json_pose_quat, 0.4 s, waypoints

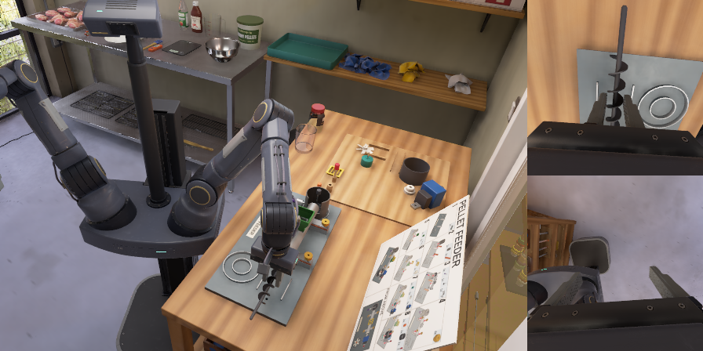R 298 -341 249, 0 0 -100, 0 -100 0, 110. L 383 427 69, 0 0 -100, -38 -93 0, 26. Base. Camera 1008 398 910, -78 -1 -62, -6 100 5
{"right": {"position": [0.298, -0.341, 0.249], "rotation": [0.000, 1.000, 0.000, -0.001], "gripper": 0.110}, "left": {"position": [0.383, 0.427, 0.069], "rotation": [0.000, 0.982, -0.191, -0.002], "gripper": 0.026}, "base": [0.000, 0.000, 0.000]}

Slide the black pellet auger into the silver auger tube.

{"left": {"position": [0.346, 0.443, 0.070], "rotation": [0.000, 0.982, -0.191, -0.003], "gripper": 0.000}}
